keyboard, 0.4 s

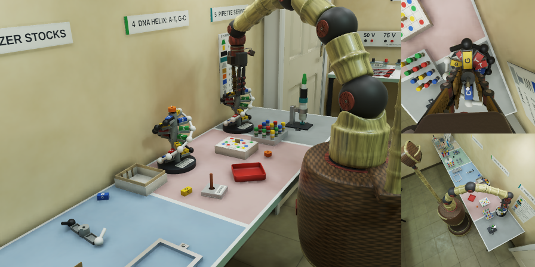R 151 412 1642, -1 100 -1, -53 0 85, 28. Base. Camera 603, -2 35 94, 100 5 0

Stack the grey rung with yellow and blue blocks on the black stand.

> r2 q3 j1 x10
